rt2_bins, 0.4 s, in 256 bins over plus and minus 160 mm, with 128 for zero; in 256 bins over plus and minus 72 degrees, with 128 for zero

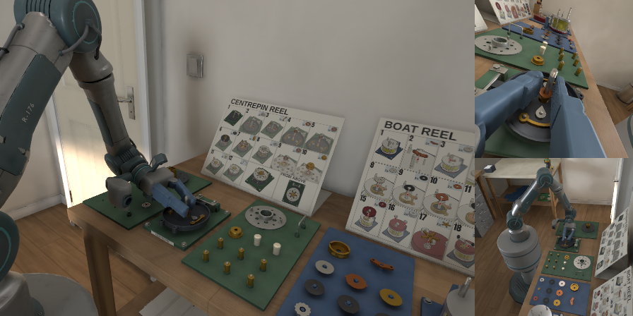R 224 -357 49, -79 -55 -27, -58 81 4, 18. Base. Camera -368 -244 431, 86 -35 -37, -35 -93 7

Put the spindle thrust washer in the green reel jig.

0 128 128 123 128 128 128 210 128 128 128
